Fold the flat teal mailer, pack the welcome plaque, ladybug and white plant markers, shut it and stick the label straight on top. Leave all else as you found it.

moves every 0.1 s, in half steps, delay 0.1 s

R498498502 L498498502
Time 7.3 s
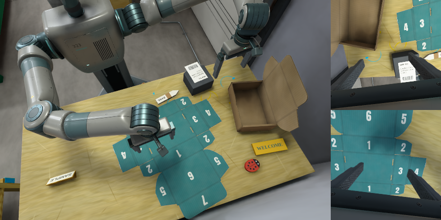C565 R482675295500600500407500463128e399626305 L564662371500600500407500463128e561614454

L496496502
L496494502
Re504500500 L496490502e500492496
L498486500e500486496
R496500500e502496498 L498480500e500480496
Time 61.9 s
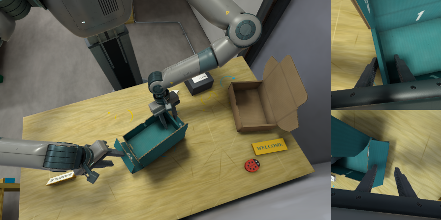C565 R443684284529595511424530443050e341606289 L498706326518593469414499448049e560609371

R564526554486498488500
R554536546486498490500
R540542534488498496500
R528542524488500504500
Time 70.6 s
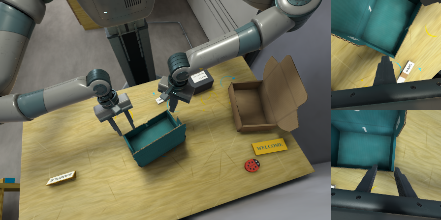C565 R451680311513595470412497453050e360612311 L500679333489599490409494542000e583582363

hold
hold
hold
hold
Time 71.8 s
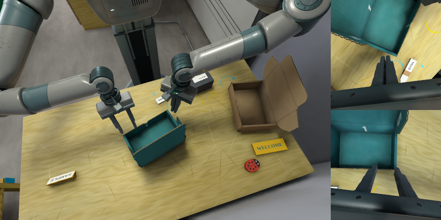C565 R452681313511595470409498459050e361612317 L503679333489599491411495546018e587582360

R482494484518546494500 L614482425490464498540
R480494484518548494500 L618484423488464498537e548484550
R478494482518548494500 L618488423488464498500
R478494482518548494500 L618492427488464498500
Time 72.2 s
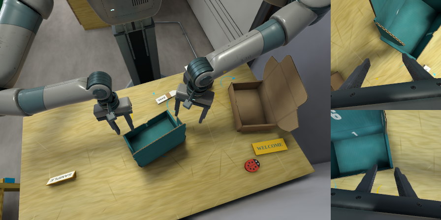C565 R449680310508597477402503481050e359612318 L519676321492598484405497530095e595580368

R478496484518546494500 L620498429488464498500
R480496484518546494500 L622506431488464496500
R480494484518546494500 L622512431488464496500e520508526
R480494482518548496500 L622520431488464496500
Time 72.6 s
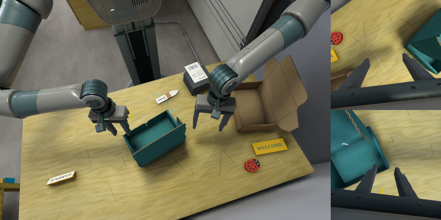C565 R446679307506599485401507508050e357612319 L538676309497597477401499511095e601580375

R480494482518548494500 L620524431488464498500
R478494482518548494500 L618532433488462498500
R478494482518546494500 L616540433488462498500
R478494482518546494500 L612548433488462496500e492536494
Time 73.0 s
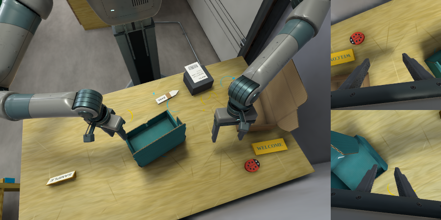C565 R443679304506600493406508534050e354612320 L557680298503596472400500491095e604582379

R480494482518546494500 L608554433486464496500e484540484
R480496482518548494500 L606560433486464496500
R480496484516546496500 L600558437488466496500
R484496490512534496500 L572544454492476498500
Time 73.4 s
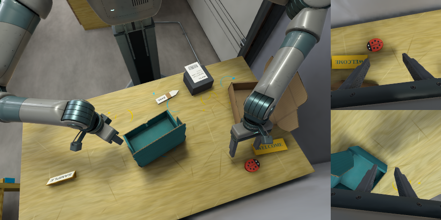C565 R439678301509600501418506557050e351612322 L575688287510594467404500471095e602588378

L540522474494486498500
hold
L502500500
hold
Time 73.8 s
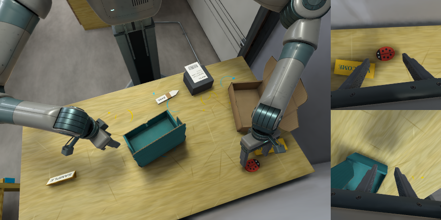C565 R437678300511599505428504569050e349612323 L584694280515593465408500461095e600592376

hold
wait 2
L498496502
hold
hold
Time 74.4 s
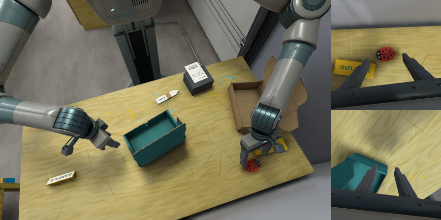C565 R437678300511599505428504569050e349612323 L584694280515592465408500460095e600593376

hold
hold
L502516492500490500500
L506536482500482500500
L508550476500482500500
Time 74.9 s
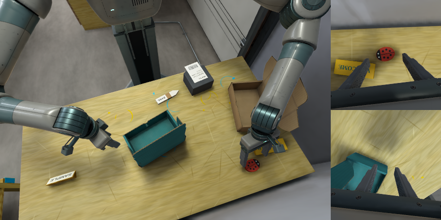C565 R437678300511599505428504569050e349612323 L584694280515592465408500460095e600593376

L508550476
L508546482
L508538486e472526476
L504526494
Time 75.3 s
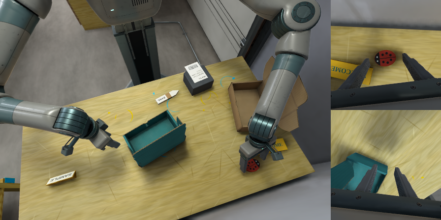C565 R437678300511599505428504569050e349612323 L585702276518593467412500453095e595599371

hold
hold
hold
hold
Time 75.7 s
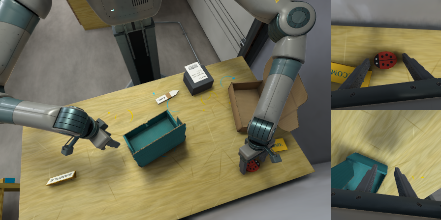C565 R437678300511599505428504569050e349612323 L586706275518592466412500453095e593600370

L500498502
hold
hold
L500498502
hold
hold
L500496502500500500464
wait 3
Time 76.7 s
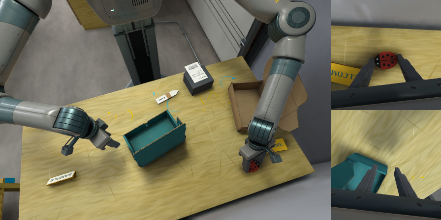C565 R437678300511599505428504569050e349612323 L586706275518592466412500453065e593600370

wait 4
L498492506
L496482510
L492462516
L486440526
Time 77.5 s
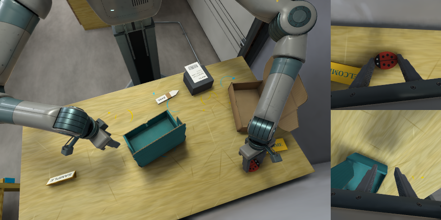C565 R437678300511599505428504569050e349612323 L586704276518592466412500453065e593600370

L476418540
L466398558
L456390576500498500500e546434544
L445390590e544432546
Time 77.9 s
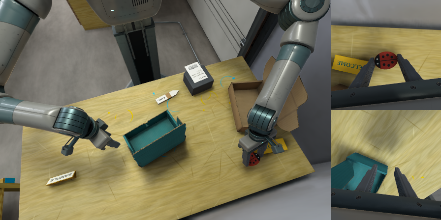C565 R437678300511599505428504569050e349612323 L582692282518592466412500453065e599593374

L433402600502496500500
L421420604502496500500
L405444603502496500500
L391468601502496500500e502492502
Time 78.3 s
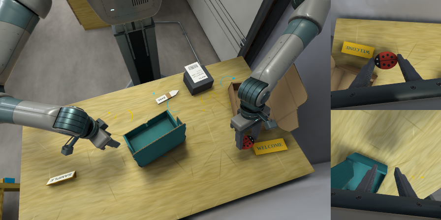C565 R437678300511599505428504569050e349612323 L572677297519592466413500451065e606583382

L381488597502496500500e488504482
L377502595502496500500e478514468
L375508593502496500500e470524458
L373510593500496502500e462526450
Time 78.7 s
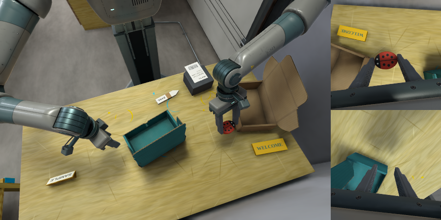C565 R437678300511599505428504569050e349612323 L554675312520592467414500449065e606583382

L373510593500496502500
L373510593
L373510591502496500500
L375510591e418552422
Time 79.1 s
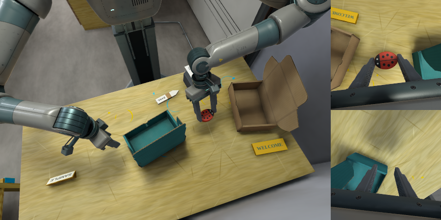C565 R437678300511599505428504569050e349612323 L534677326520592467415500447065e599588374

L372510577500496500500e400552413
L366510553500496500500e383550407
L364508509500496500500e375544409
L372504461500496500500e376528417
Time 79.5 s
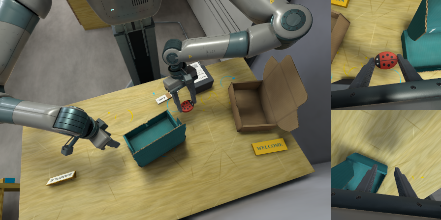C565 R437678300511599505428504569050e349612323 L514678338521592468416500445065e585596361

L382504423500496502500e382512429
L393500399500496502500
L397500391500496502500
L399498387
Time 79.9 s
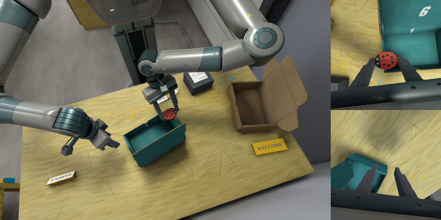C565 R437678300511599505428504569050e349612323 L495679326522592469418501443065e565600348

L409514391498498502500
L425538400e412520473
L448548424498498502500
L470538454
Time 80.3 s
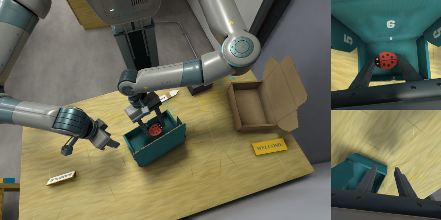C565 R437678300511599505428504569050e349612323 L481682309523593470419501442065e549601342

hold
hold
hold
hold
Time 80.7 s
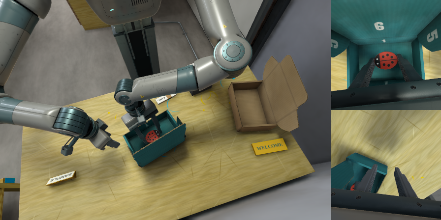C565 R437678300511599505428504569050e349612323 L478686305522593469419500442065e544603341

hold
hold
L518534486500508500500
L532566472500514500500
L538588468498516500500e518540516
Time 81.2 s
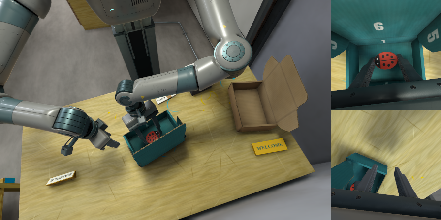C565 R437678300511599505428504569050e349612323 L479688304522593469418500443065e544604341

L530586474498512500500e508540514
L516570486
L508554496
L504532500
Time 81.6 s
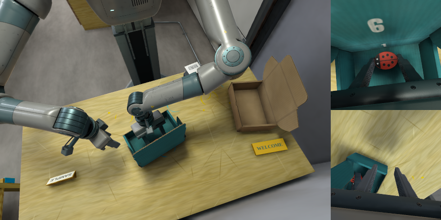C565 R437678300511599505428504569050e349612323 L483702300520592468415500448065e547610344

L502516502
R502498502
hold
hold
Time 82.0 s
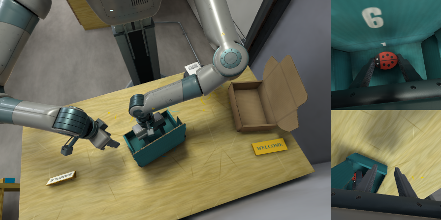C565 R437678300511599505428504569050e349612323 L483705300520592467414500448065e546612345

R482498480504514500500 L500498502500500500512
R462498458508530498500 L500492504
R444498438512542496500 L490456520
R440498436512544496500 L480414538e504454486
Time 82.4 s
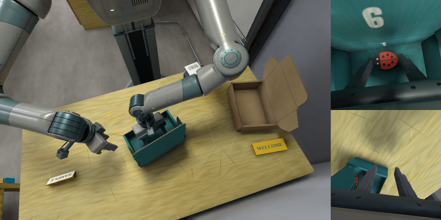C565 R434678296512599507434503575050e348611323 L483705300520592467414500448077e546612345

R454498454508532496500 L474384558
R474496476504520498500 L478376572500502500500
L486396578506510498500
L496422574510520496500
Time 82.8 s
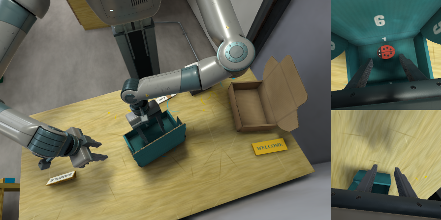C565 R427678289515598509448500585050e344610326 L479688308519592467414500449077e548605343

R502498500 L506450568516532494500e522454496
L510468560520540494500
L512478558522546494500
L514486558524548494500
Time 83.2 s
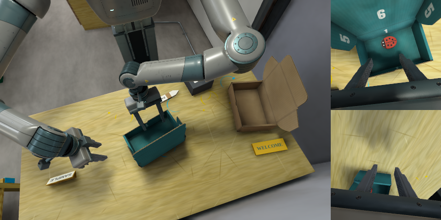C565 R427678288515598509449500586050e343610326 L480680318517594471407506464077e551598342

L516490560524548494500
L520494562524548494500
L520500564524546494500
L522502564524546494500
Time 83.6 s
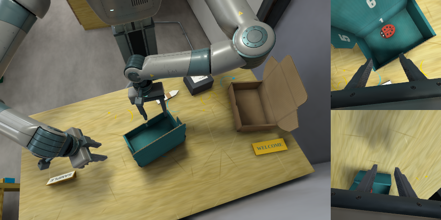C565 R427678288515598509449500586050e343610326 L482678327513597479401512491077e555594343

L520506564524546494500
L518508564522548494500e514486504
L518512562522548494500
L518514564522548494500
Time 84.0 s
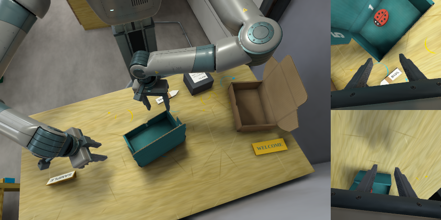C565 R427678288515598509449500586050e343610326 L485680337512599488403515518077e559592344

L516516562524548494500
L514518562524548494500
L514522560524546494500
L512526558522546494500
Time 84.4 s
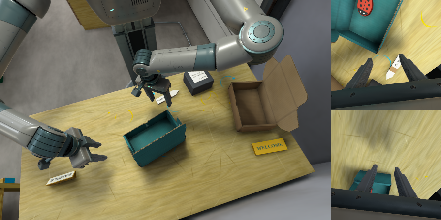C565 R427678288515598509449500586050e343610326 L488682347514599497412514545077e559591344

L512528558522546494500
L510532558522548494500
L510534556524548494500
L510536556524548494500
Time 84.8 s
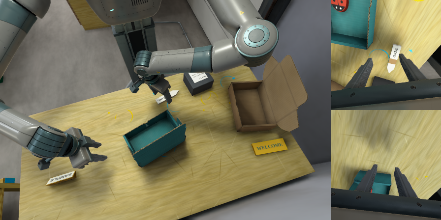C565 R427678288515598509449500586050e343610326 L489687355518598505427510567077e558593343

L508536556524548494500
L508534552522544496500e472520494
L506524540516532496500e476514494
L504514524508518498500e486506496
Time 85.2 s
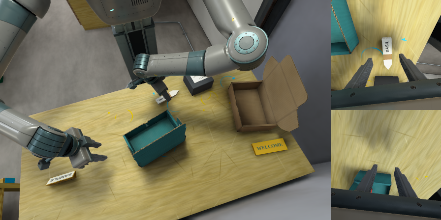C565 R427678288515598509449500586050e343610326 L491693363523597512447502584077e553597343

hold
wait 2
L502498502
hold
hold
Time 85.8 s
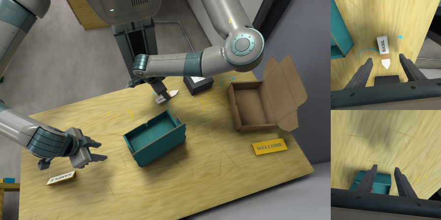C565 R427678288515598509449500586050e343610326 L491694365524596513451500587077e551597342

L504498502
hold
hold
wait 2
L510528506500502500482
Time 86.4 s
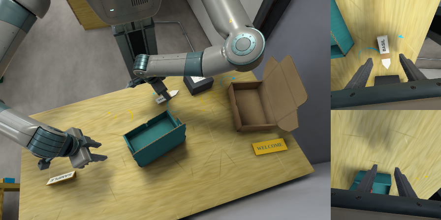C565 R427678288515598509449500586050e343610326 L491694365524596513451500587077e552597342

L520556508
L526572512
L522564510
L514542508
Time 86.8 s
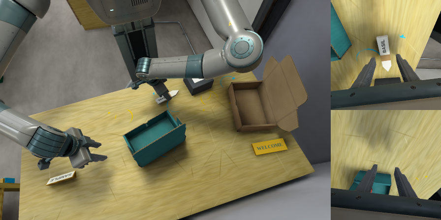C565 R427678288515598509449500586050e343610326 L493701366525596513452500588059e553602344

L506522506
hold
hold
hold
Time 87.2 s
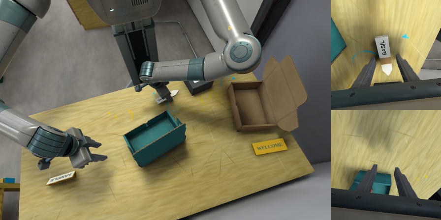C565 R427678288515598509449500586050e343610326 L495706367524596513452500588059e554605345

L502498502500500500467
hold
hold
hold
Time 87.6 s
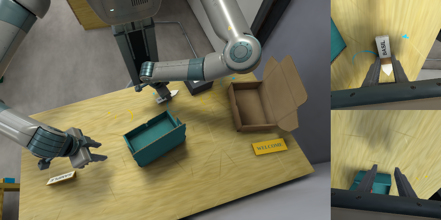C565 R427678288515598509449500586050e343610326 L495706367524596513452500588030e554605345

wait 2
L500496502
L498488500
L494474498
L488450490
L480428478
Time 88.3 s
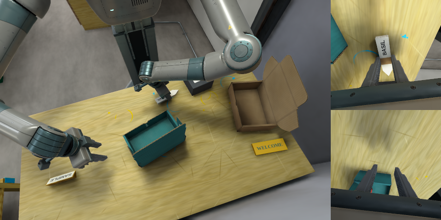C565 R427678288515598509449500586050e343610326 L494704366524596513452500588030e554605345

L470414452
L464408424500498500500e478422476
L461418396e474428478
L461430378500496500500e470436480
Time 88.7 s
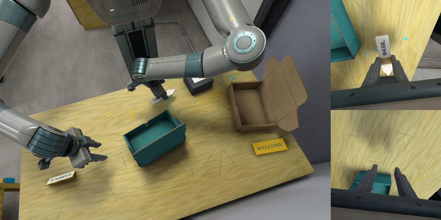C565 R427678288515598509449500586050e343610326 L490691358524596513451500587030e552596342

L461442368e462452482
L461450362498496500500e454462482
L457458360e444474482
L455472362e434486482
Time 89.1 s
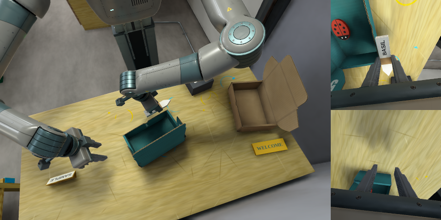C565 R427678288515598509449500586050e343610326 L483682337524596515450500586030e546587339

L459508374498498502500e432514486
L467540392
L480546428
hold
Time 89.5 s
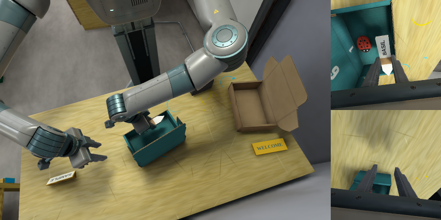C565 R427678288515598509449500586050e343610326 L476683317524596515449499586030e536587336

hold
L502502500498500500500
L502500502
hold
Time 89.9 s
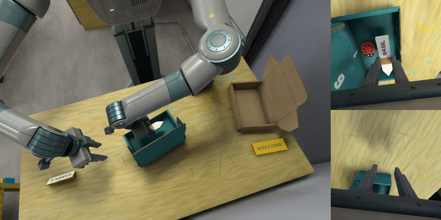C565 R427678288515598509449500586050e344610326 L476686314524596514449500586030e533590336

hold
L500538502
L500574502
L500594504
